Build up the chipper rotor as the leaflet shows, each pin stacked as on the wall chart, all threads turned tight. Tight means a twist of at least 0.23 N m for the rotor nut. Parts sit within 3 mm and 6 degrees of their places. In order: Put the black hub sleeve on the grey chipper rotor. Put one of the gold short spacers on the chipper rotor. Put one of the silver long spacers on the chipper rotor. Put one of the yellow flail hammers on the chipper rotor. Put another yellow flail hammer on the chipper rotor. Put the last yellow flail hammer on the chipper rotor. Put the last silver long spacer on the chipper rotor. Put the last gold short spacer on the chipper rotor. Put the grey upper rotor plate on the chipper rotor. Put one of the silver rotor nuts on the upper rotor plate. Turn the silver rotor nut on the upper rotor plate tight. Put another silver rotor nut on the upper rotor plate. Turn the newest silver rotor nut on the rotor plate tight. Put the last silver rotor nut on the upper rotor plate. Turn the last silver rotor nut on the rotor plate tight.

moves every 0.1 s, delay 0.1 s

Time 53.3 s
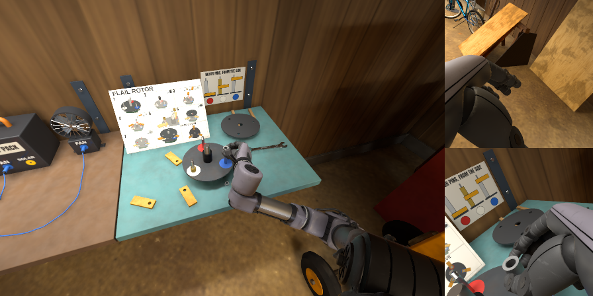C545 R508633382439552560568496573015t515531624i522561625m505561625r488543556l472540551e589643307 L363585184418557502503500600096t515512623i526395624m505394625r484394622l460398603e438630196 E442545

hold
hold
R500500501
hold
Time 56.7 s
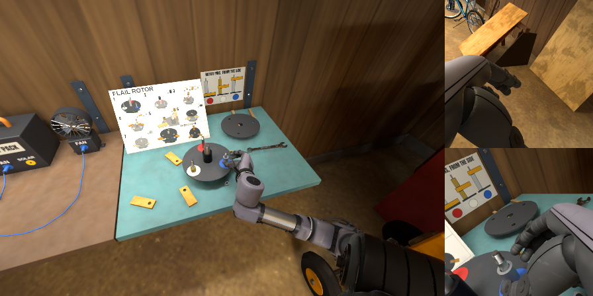C545 R512642378439552560568496573033t516523624i523571626m505571625r489540566l473538559e596644301 L363585184418557503503500600096t515512623i526395624m505394625r484394622l460398603e438629196 E442545

hold
R500499499
hold
hold
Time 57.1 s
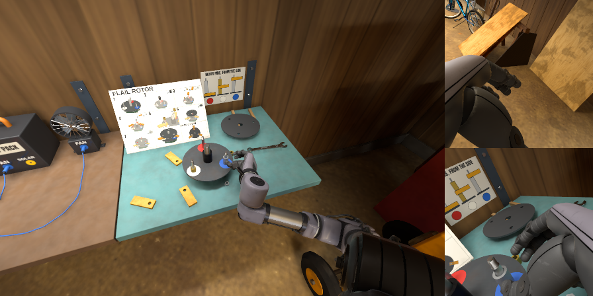C545 R513641377439552560568496573033t516523624i523571626m505571625r489540566l473538559e598642302 L363585184418557502503500600096t515512623i526395624m505394625r484394622l460398603e438629196 E442545

Rt499499500i500501500
Rt499493502i501509502m500505501r500499504l500499501
Rt499481502i502518502m500516502r500500523l501497513
Rt500472500i503527500m500525502r499524549l499508536
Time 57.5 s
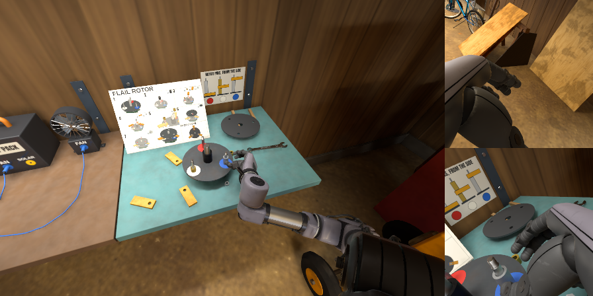C545 R513641377439552560568496573050t514514626i524581628m505578627r489538574l473536563e597642302 L363585184418557502503500600096t515512623i526395624m505394625r484394622l460398603e438629196 E442545

Rt501474497i502524497m500527499r496552550l493539546
Rt501484497i501515497m500519498r495563528l488558530
Rm500510498r497537506l489552506
Rr498517498l495524496
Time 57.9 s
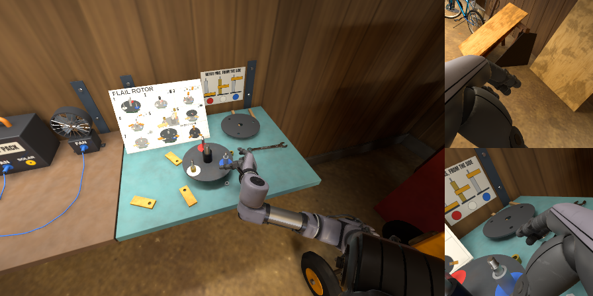C545 R513641377439552560568496573096t515489623i526605625m505605626r485599623l463591608e597642302 L363585184418557503503500600096t515512623i526395624m505394625r484394622l460398603e438629196 E442545

Rr499507499l498509496
R499493499499499499500t500502501i499494501m500497500r500499499l501494503
R497477499498498497500t500506501i499490501m500494500r501493499l502493503
R488465498496497493500t500509501i499489501m500491500r501490500l501496502
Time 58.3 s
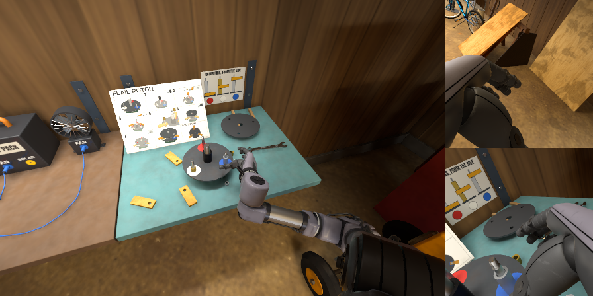C545 R513637376439554559567496574096t515490624i525599625m505603625r484600622l462593608e598640306 L363585184418557502503500600096t515512623i526395624m505394625r484394622l460398603e438629196 E442545

R472460493494495489500t500511501i499490500m500490500r501490500l501497501
R456468486492494487500t500510501i499490500m500489500r501490500l501497501
R447484481492493487500t500506499i499490500m500489500r501489500l501494501
R443497480492493486500t500504499i500496500m500489500r500495500l501494500
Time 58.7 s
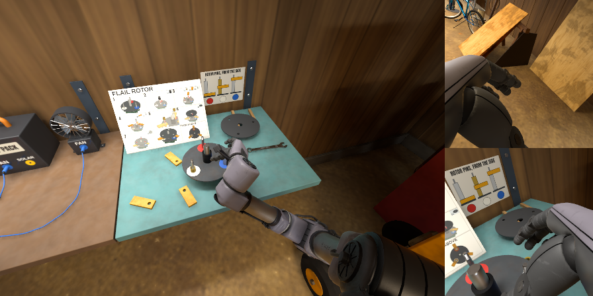C545 R497625371445569547560493580069t515503625i524585626m505589625r486586622l464587610e558653301 L363584184418557502503500600096t515512623i526395624m505394625r484394622l460398603e439629196 E442545

R440501479492492485500t500506499i500496500m500495500r500495500l501496500
R437502479492492485500t500508500m500496500l501498500
R437503479492492486500t500502500i500496500m500499500
R439503479492493486500i500500499l500501500
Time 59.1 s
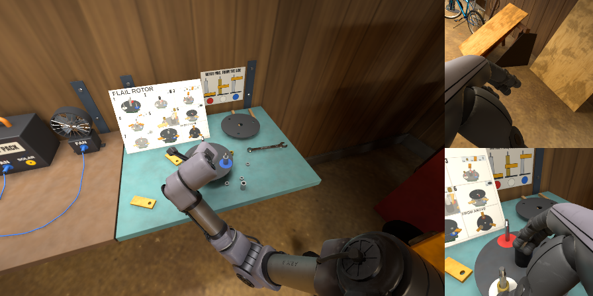C545 R472626361458585532549491587057t516510625i524581626m505583625r486582622l465582610e518649285 L363585184418557502503500600096t515512623i526395624m505394625r484394622l460398603e439630196 E442545

R438503478492492486500t499502500i500499500m500499500l500499500
R439504479492492486500t500504500i500498500
R440507480491492486500t500499500i500500501l500501500
R440513480491492486500t500501500i500501500l500500499
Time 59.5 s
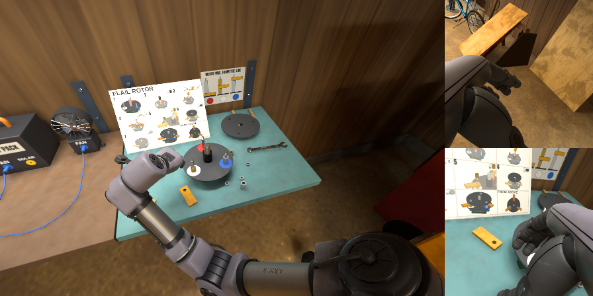C545 R446629352475595517537493593055t515511625i523580626m505582626r486582622l465582610e497634278 L363585184418557502503500600096t515512623i526395624m505394625r484394622l460398603e438629196 E442545

R447526483492492486500l500499500
R456540486492493487500l500499500
R472552491493494489500
R485556495494495492500
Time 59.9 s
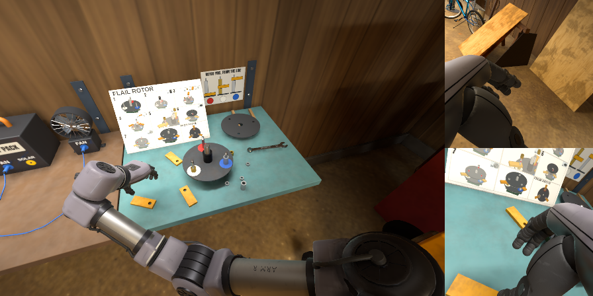C545 R428644345494600504526497597055t515512625i524581625m505582626r486582622l465582609e489625278 L363585184418557502503500600096t515512623i526395624m505394625r484394622l460398603e438630196 E442545

R495550499496497495500
R499536501497498497500
R501518501
R501506501
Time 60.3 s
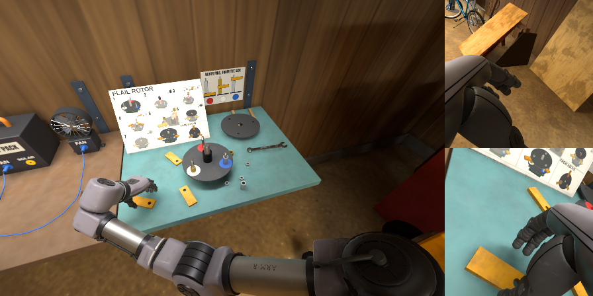C545 R426659344500600500522500598055t515512625i524581625m505582626r486582622l465582609e490626279 L363585184418557502503500600096t515512623i526395624m505394625r484394622l460398603e438629196 E442545

hold
hold
hold
R500507501
R500515501i500498500m500498500r500498500l500498500
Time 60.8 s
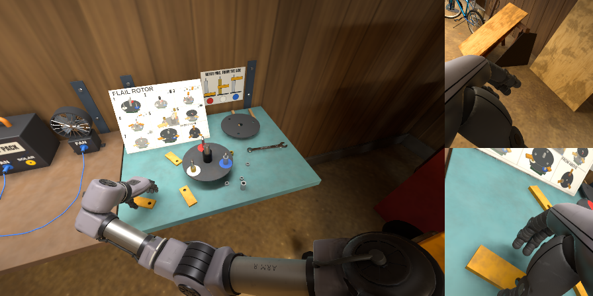C545 R426660344500600500522500598055t515512625i524581625m505582626r486582622l465582609e490626279 L363585184418557503503500600096t515512623i526395624m505394625r484394622l460398603e438629196 E442545

R500518500t500504500i500495500m500495500r500495500l501495500
R500516500m500495500l501495500
R500510500t500504500i500496500m500495500r500496500l501496500
Rt500500499i500499500m500499500
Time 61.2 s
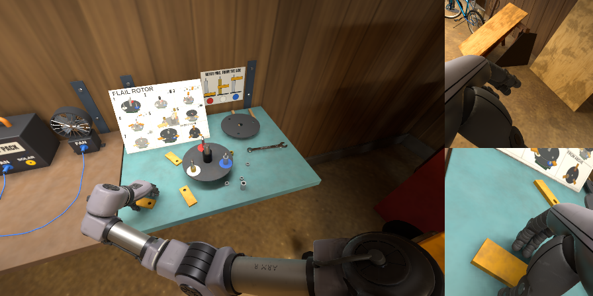C545 R426667344500600500522500598047t515515625i523577625m505577626r487577622l466577609e491627279 L363585184418557502503500600096t515512623i526395624m505394625r484394622l460398603e438629196 E442545

Rt500507499i500496500m500498500
Rt501517497i499491499m500495499r501494500l501495500
Rt502527494i499486497m500492498l501495500
Rt502528491i499485496m500490497r501493500l501494500
